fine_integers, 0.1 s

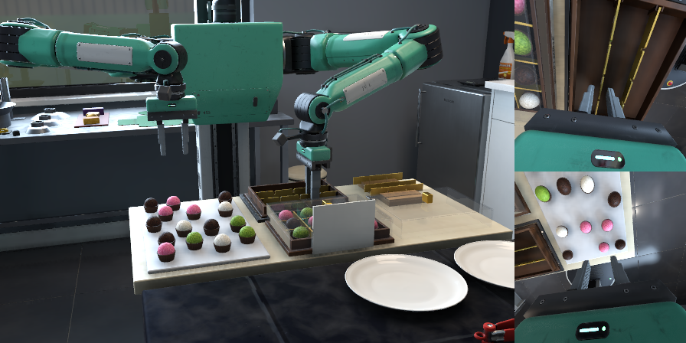R 504 -194 922, 0 0 -100, 0 -100 0, 39. L 526 136 796, 0 0 -100, -100 -5 0, 24. Base. Camera 1707 -236 1205, -94 19 -28, 20 98 -2
50393,-19368,92192,31381,-9,-62,3939,52621,13608,79590,-22789,21600,-55,2430,0,0,0

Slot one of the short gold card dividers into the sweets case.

50401,-19366,92179,31374,-5,-61,3939,52578,13619,80004,-22800,21596,-55,2430,-9,-1,5
